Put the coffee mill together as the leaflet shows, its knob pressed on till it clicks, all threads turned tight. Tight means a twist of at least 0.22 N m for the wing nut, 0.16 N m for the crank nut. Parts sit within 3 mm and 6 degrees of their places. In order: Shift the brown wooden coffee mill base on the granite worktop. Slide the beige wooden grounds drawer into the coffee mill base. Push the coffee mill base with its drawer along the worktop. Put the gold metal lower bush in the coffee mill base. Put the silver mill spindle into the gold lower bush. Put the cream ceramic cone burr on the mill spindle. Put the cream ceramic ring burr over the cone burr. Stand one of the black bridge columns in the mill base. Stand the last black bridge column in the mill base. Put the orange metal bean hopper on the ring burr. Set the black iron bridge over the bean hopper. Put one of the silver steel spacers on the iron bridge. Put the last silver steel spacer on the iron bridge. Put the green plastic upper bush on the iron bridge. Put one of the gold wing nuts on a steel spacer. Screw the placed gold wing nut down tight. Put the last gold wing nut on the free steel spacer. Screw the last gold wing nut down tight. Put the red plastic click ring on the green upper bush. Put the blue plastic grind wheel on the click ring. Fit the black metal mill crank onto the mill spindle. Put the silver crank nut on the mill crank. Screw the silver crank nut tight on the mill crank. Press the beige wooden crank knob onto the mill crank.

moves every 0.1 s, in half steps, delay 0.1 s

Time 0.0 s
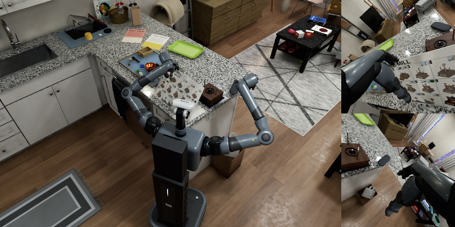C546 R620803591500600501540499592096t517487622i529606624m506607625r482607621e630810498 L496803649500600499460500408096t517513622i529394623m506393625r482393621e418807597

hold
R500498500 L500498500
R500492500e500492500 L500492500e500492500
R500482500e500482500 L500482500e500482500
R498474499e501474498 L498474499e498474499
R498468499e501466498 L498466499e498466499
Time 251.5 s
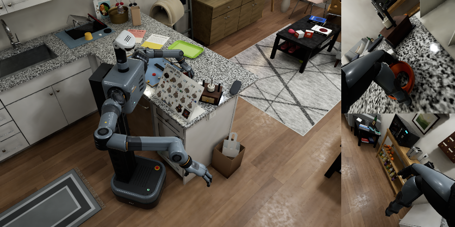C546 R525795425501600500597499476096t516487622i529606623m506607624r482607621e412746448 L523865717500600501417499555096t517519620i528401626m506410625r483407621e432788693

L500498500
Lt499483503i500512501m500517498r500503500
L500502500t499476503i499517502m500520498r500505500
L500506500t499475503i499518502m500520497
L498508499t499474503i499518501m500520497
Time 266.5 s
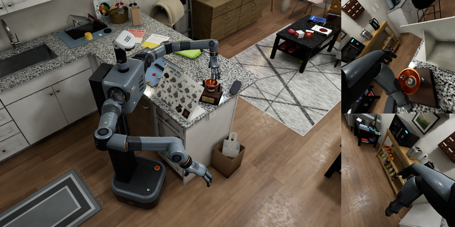C546 R525796425501600500597499476096t516487622i529606623m506607624r482607621e412746448 L570816663496600504484496599096t516527615i531380614m506379616r481379613e483771686

hold
L500498500
R500490500e500492500 L500490500e500486500
R500474500e500476500 L500474500e500470500
R500460500e500460500 L500462500e500460500
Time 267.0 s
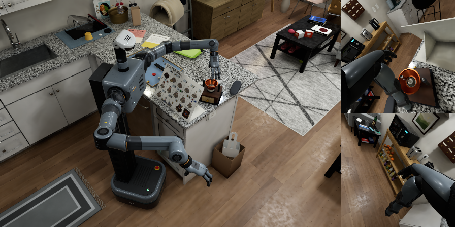C546 R525794425501600500597499476096t516487622i529606623m506607624r482607621e412746448 L570814663496600504484496599096t516527615i531380614m506379616r481379613e483770686

R499456502e500456500 L499458502e500458500
R497460500e500460500 L499462502e500460500
R498476499e500474500 L500474500e500472500
hold
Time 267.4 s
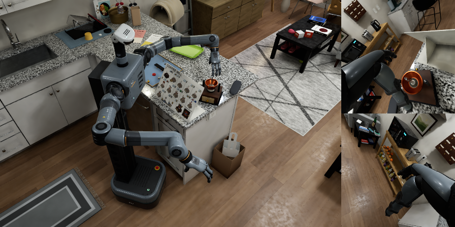C546 R525785425501600500597499476096t516487622i529606623m506607624r482607621e412737448 L570806663497600504484496599096t516527615i531380614m506379616r481379613e484761686

hold
hold
hold
R499498502
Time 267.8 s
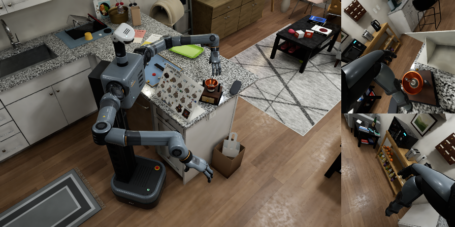C546 R525785425501600500597499476096t516487622i529606623m506607624r482607621e412736448 L570805663496600504484496599096t516527615i531380614m506379616r481379613e484760686

Li500501501
Lt500498501i499504503m500512503r501505502
Lt500493504i499508506m500548498r503530505
Lt501488506i499512508m500566479r506570486
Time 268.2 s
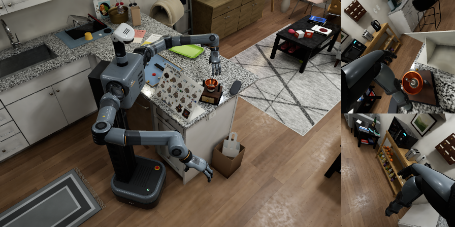C546 R525785425501600500597499476096t516487622i529606623m506607624r482607621e412736448 L570805663496600504484496599096t517526616i530382616m506387617r481383614e484760686

Lt501488505i499511506m500559459r506570461
Lt500492503m500531463r503543453
Lm500510479r501513471
hold
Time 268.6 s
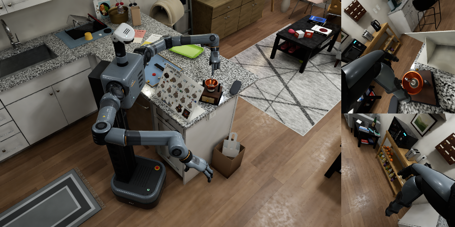C546 R525785425501600500597499476096t516487622i529606623m506607624r482607621e412736448 L570805663496600504484496599073t517514621i529394623m506455579r487458575e484760686

Lr500501494
hold
hold
hold
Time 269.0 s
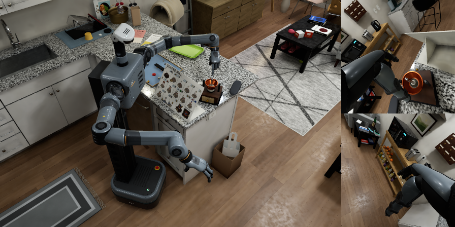C546 R525785425501600500597499476096t516487622i529606623m506607624r482607621e412736448 L570805663496600504484496599072t517513622i529394623m506456575r487460567e484760686

L482498503501502496500t500495501i500504501
L461500507502506491500t500486502i499512502
L443516513503512490500t500482501i499516501
L432534517503514487500t500485501i499513500
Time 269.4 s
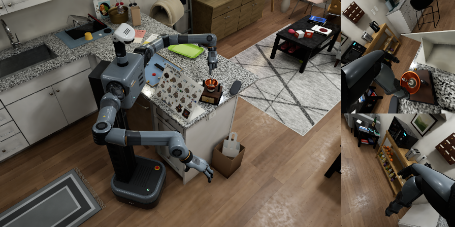C546 R525785425501600500597499476096t516487622i529606623m506607624r482607621e412736448 L565806664501600505487495599058t517504623i528403625m506456575r487460567e478758689

L431550524503514484500t500488500i499511500
L437562534503516484500i500505500
L449572541503516484500i500505500
L459578547503516484500t500497500
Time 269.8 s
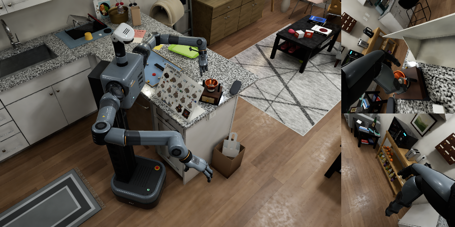C546 R525785425501600500597499476096t516487622i529606623m506607624r482607621e412736448 L550818670514599507499493600037t517489623i527415625m506456575r487460567e462758696

L474578551503516484500t500489499i499510499m500500498r500500498e469530500
L488578557503514484500t500501500i500502500m500500499r500501500
L498576560501514486500t500492499i499511499m500500498r500500499
L506576559501514486500t500505500i501497500m500500501r500500501
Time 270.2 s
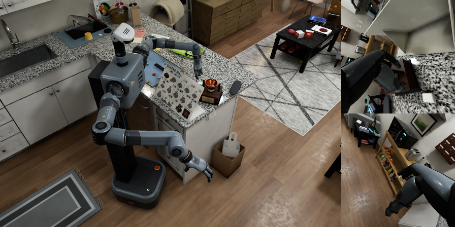C546 R525785425501600500597499476096t516487622i529606623m506607624r482607621e412736448 L546835682527596506509492599029t517485623i526422625m506456574r487460566e454765696

L516574557501514486500
L520570555500512487500
L520558545500510487500
L516546534500508490500
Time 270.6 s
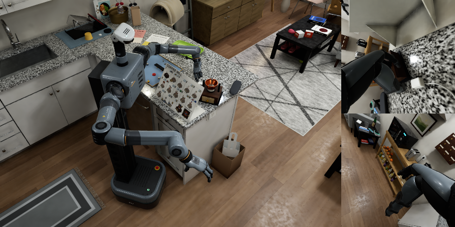C546 R525785425501600500597499476096t516487622i529606623m506607624r482607621e412736448 L550851694537593502518491598033t517488623i527420624m506456575r487460567e460775691

L511534522502506494500
L507524511
L502512504501500498500
hold
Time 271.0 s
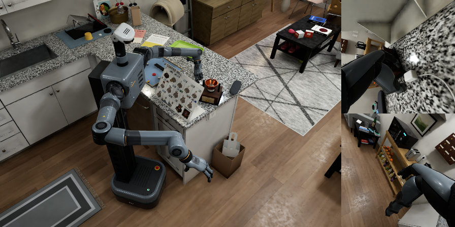C546 R525785425501600500597499476096t516487622i529606623m506607624r482607621e412736448 L552857698541591501522490597034t517488623i527419624m506456575r487460567e467780687

hold
hold
L503506503499502502500t500496501i500503501
L506514502497504503500t500496500i500503500
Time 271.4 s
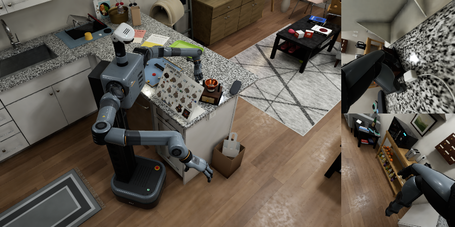C546 R525785425501600500597499476096t516487622i529606623m506607624r482607621e412736448 L552858699541591501522489597034t517488623i527419624m506456575r487460567e466780687

L509520502496506505500t500492500i499507500m500500498r500500498
L509522502496506505500t500499500i500501500m500501500r500500501
L507524501496506505500t500496500i500505500m500500499r500500499
L504524501497504503500t500502500i500499500m500500501r500500501
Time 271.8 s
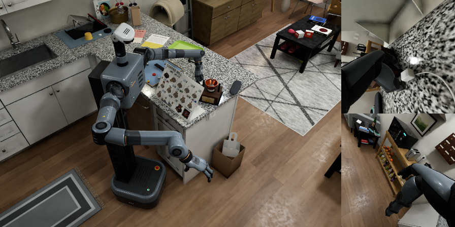C546 R525785425501600500597499476096t516487622i529606623m506607624r482607621e412736448 L554862699538592496526493596026t517483623i526424625m506456574r487460566e475781682

L503526500
L501526498
L500518500
L500510500
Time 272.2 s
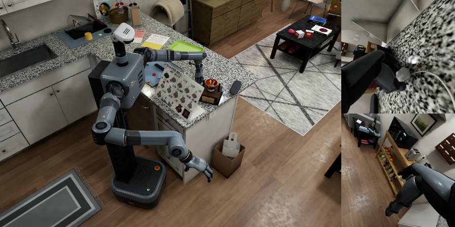C546 R525785425501600500597499476096t516487622i529606623m506607624r482607621e412736448 L554868699538592495527494596027t517484623i526424625m506456575r487460567e486781675

L498504499
L498502499e513502490
Le520498485
Lt500497500i500502500
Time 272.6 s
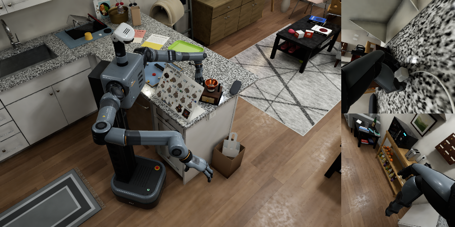C546 R525785425501600500597499476096t516487622i529606623m506607624r482607621e412736448 L554869699538592495527494596028t517484623i526424625m506456575r487460567e489781672

Lt500495500i500505500
Lt500495500
Lt500496500i500505500
Lt500496500i500504500
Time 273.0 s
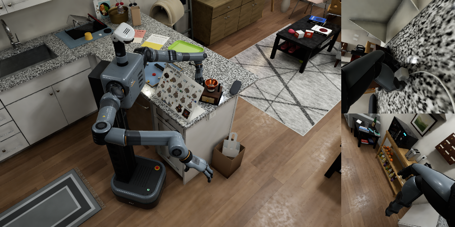C546 R525785425501600500597499476096t516487622i529606623m506607624r482607621e412735448 L554869699537593495527494596021t517480623i526428625m506456575r487460567e490781671

Li500504500
Lt500496500i500504500
Lt500496500i500504500
Lt500501500i500501500
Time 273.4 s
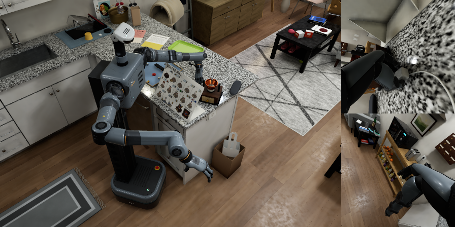C546 R525785425501600500597499476096t516487622i529606623m506607624r482607621e412735448 L554869699537593495527494596015t517476624i525432625m506456575r487460567e490781671

Lt500496499i499505499m500500499r500500499
Lt500491498i499509497m500500497r500500497
Lt501487497i499512496
Lm500500497r500500497
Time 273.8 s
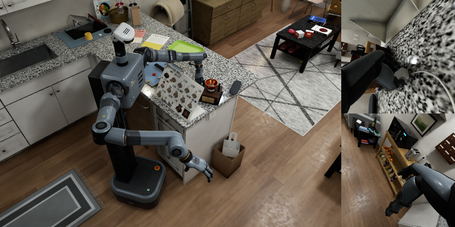C546 R525785425501600500597499476096t516487622i529606623m506607624r482607621e412735448 L554869699537593495527494596014t516476623i525434624m506456573r487460565e490781671

Lt503486497i499511497m500500497r500500497
Lm500500497r500500497
Lm500500497r500500497
Lt503487497m500500497r500500497
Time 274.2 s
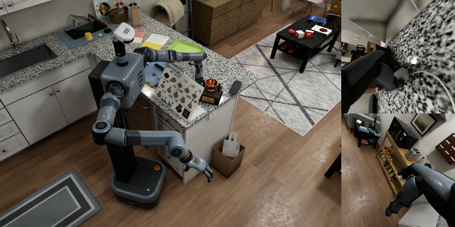C546 R525785425501600500597499476096t516487622i529606623m506607624r482607621e412735448 L554869699537593495527494596013t516475623i525434625m506456569r487460561e490781671

hold
Lm500500497r500499498
L500494503e487504513
L498484506e463510529
L495476506m500499498r500499499e451510535
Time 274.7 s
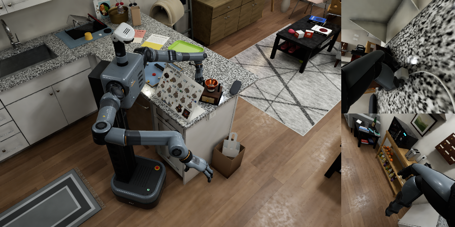C546 R525785425501600500597499476096t516487622i529606623m506607624r482607621e412736448 L555868699537593495527494596013t516475623i525434625m506456565r487459558e489781672

L493472505e456506532
L493472505
L493472505
L497478503
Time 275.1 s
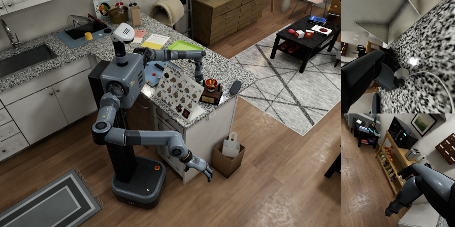C546 R525785425501600500597499476096t516487622i529606623m506607624r482607621e412736448 L553863701537593496527494596013t516475623i525434625m506455564r487458557e479782679

hold
hold
hold
hold
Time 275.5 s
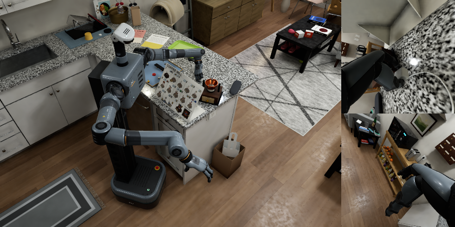C546 R525785425501600500597499476096t516487622i529606623m506607624r482607621e412736448 L553860701537593495527494596013t516475623i525434625m506455563r487458557e477782681

L497482500
L497464500
L496444502
L494428501499498502500
